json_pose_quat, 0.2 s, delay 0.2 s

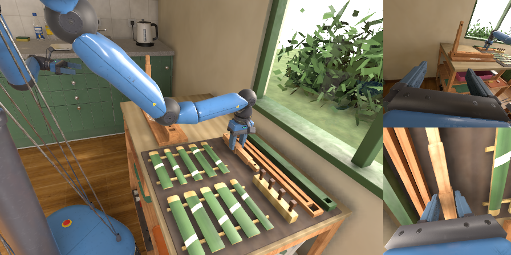R 491 -591 37, 0 0 -100, -77 64 0, 39. L 527 418 168, 54 -83 -14, -84 -55 0, 94. Base. Camera -319 -737 589, 78 35 -52, 45 -89 7
{"right": {"position": [0.491, -0.591, 0.037], "rotation": [0.002, -0.422, 0.907, -0.002], "gripper": 0.039}, "left": {"position": [0.527, 0.418, 0.168], "rotation": [0.313, 0.665, -0.360, 0.575], "gripper": 0.094}, "base": [0.000, 0.000, 0.000]}

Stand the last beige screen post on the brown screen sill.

{"right": {"position": [0.490, -0.590, 0.036], "gripper": 0.000}}
